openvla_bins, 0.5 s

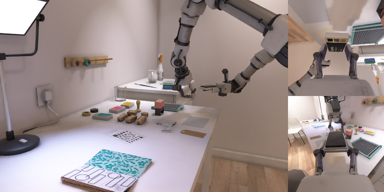R 353 -35 1198, -85 11 -51, -52 -18 83, 54. L 224 -4 1137, 31 76 57, -79 -12 59, 54. Camera 1090, 0 -98 -21

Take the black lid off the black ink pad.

128 128 128 128 128 128 118 112 185 134 126 99 123 119
